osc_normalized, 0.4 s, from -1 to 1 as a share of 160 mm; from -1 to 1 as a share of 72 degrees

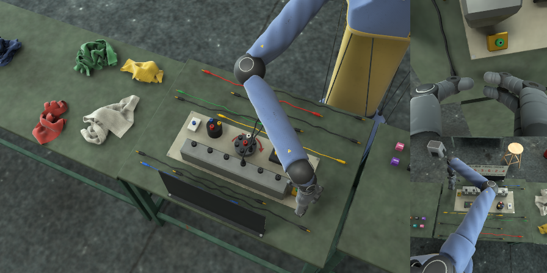R 850 -225 951, -2 15 -99, -91 40 8, 17, tips 0 -20 159, 15 19 160, -15 20 160. Base. Camera 1452 -348 2623, -43 -20 -88, -25 96 -9

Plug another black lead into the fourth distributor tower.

[0.422, -0.080, -0.276, -0.044, 0.009, 0.124, 0.78, 0.000, 0.000, 0.000, 0.000, 0.000, 0.000, 0.000, 0.000, 0.000, 0.000, 0.000, 0.000]
